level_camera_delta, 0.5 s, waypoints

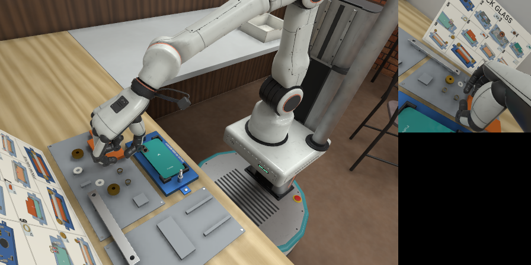R -143 572 496, -3 100 -3, -78 -4 -63, 7, tips 25 46 154, 25 87 157, 9 62 105, -14 57 94, -30 55 85. Base. Camera 616, 8 67 74, 99 -12 0

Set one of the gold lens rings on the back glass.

R489513497500500501499t500500500i500500500m500500500r499500499l500500500 B500500500
